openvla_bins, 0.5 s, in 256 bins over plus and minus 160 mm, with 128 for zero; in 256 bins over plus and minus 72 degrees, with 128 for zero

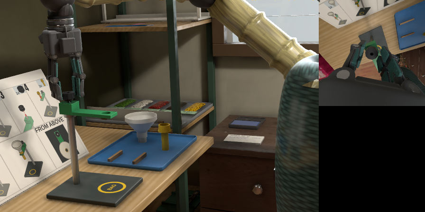R -224 -39 1182, 6 97 24, 87 -16 46, 42. Camera 487, -5 -97 -24

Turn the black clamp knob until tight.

128 129 128 123 32 105 95
